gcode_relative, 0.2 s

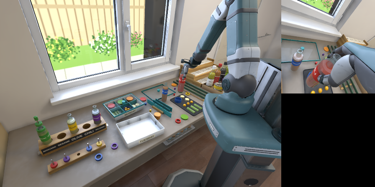R 185 -466 1061, 18 -1 -98, -2 -100 0, 39, tips 15 21 124, 21 74 125, 3 74 125. Base. Camera 398 555 1518, 9 -84 -53, -99 -11 2

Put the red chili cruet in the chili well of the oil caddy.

G91 G1 X49.2 Y30.4 Z7.1 A0.0 B0.2 C6.8 S23.8
